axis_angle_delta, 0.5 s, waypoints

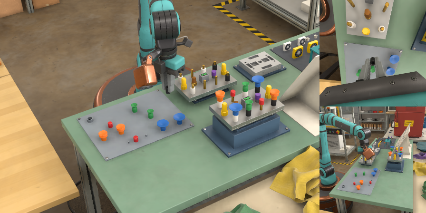R 672 8 87, 0 -1 -100, 73 68 0, 14. Camera 2078 -113 1068, -80 5 -60, 11 99 -6

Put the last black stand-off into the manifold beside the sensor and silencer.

position: -3.4 11.7 2.4; rotation: 0.03 0.02 1.00 9.0; gripper: 0.9
